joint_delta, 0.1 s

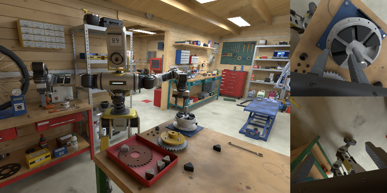R joints 105 106 -78 124 -78 114 80, 243 -443 212, 1 0 -100, -86 -50 0, 110. L joints 76 127 -69 135 -78 90 -17, 179 442 156, 0 0 -100, 45 89 0, 42. Torso joints 418. Base. Camera 1182 96 500, -96 9 -26, 9 100 3

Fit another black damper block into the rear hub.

R500498500499500500502500 L484432585425533567572503 B500500500
